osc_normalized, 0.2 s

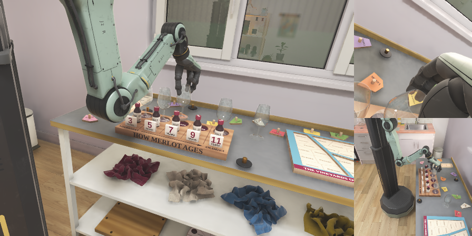R 517 196 187, 1 1 -100, 95 30 1, 47, tips 20 22 149, 31 87 150, 8 87 150, -13 51 67. Base. Camera -35 -565 436, 53 76 -38, 84 -54 8

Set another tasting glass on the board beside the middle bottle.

[-0.002, 0.000, -0.058, 0.000, 0.000, 0.000, 0.44, 0.000, 0.000, 0.000, 0.000, 0.000, 0.000, 0.000, 0.000, 0.000, 0.000, 0.000, 0.000, 0.000, 0.000, 0.000]
